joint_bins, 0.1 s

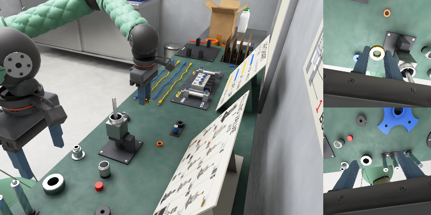R joints 139 62 -123 118 -66 90 -114, 631 -349 1032, 0 0 -100, -28 -96 0, 79. L joints 113 26 -106 93 110 -83 41, 799 11 955, 0 0 -100, -38 -92 0, 30. Torso joints 477. Camera 871 -671 1378, -1 83 -56, 100 4 3

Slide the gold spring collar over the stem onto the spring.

128 128 128 128 128 128 128 182 132 126 131 131 132 125 133 1 128
